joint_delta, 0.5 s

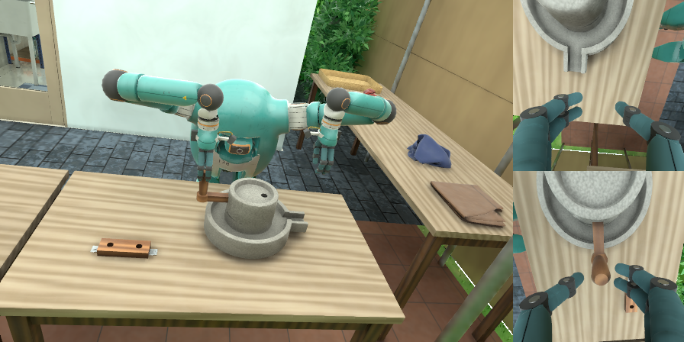R joints 134 67 -77 106 113 -95 70, 473 -130 217, 3 3 -100, 100 0 3, 43, tips 0 -30 145, 12 31 147, -12 30 147. L joints 136 91 -75 121 -61 101 -114, 399 250 238, 0 1 -100, -100 -5 0, 46, tips 0 33 145, 12 -30 146, -12 -31 147. Torso joints 357. Base. Camera 1370 -156 778, -84 17 -51, 10 98 17

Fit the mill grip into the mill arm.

R557542525511562442504512t500493500i500505500m500506500 L501500500500500500501499t500500500i500500500m500500500 B500500500
